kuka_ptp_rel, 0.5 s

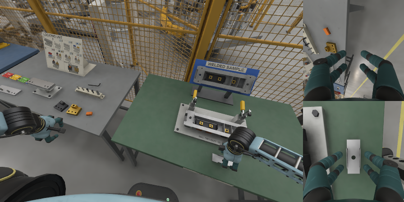R joints 26 69 -61 117 -130 83 62, 333 -334 869, -4 -22 -97, -98 21 0, 49, tips 19 -32 131, 19 33 131, -19 33 131, -19 -33 131. L joints 27 120 -67 133 -128 43 -134, 302 501 990, 27 30 -91, -96 4 -27, 32, tips 19 24 131, 19 -24 131, -19 -24 131, -19 24 131. Torso joints 811. Base. Camera 127 12 1506, 63 10 -77, 15 -99 0

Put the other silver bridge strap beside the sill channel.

R: PTP_REL {A1 -1.40, A2 -2.81, A3 -1.50, A4 -4.48, A5 -2.73, A6 -2.79, A7 -0.51}
R: GRIP(54.6)
R: SET_thumb({thumb_x 0.0, thumb_y -3.1, thumb_z -0.1})
R: SET_index({index_x 0.0, index_y 3.3, index_z -0.1})
R: SET_middle({middle_x 0.0, middle_y 3.2, middle_z 0.0})
R: SET_ring({ring_x 0.0, ring_y -2.1, ring_z 0.0})
L: PTP_REL {A1 -0.02, A2 -0.05, A3 0.04, A4 -0.04, A5 0.03, A6 0.03, A7 -0.03}
